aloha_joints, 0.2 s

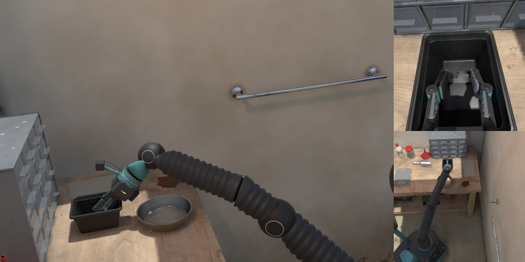R joints -17 40 30 23 66 151, 804 309 918, 54 53 -66, 70 -71 0, 41. Torso joints 151. Camera -81 1003 1584, 55 -75 -38, -83 -56 -9
[-0.292, 0.703, 0.518, 0.396, 1.159, 2.640, 0.43, 0.151]

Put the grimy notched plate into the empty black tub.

[-0.294, 0.718, 0.495, 0.390, 1.173, 2.647, 0.59, 0.151]
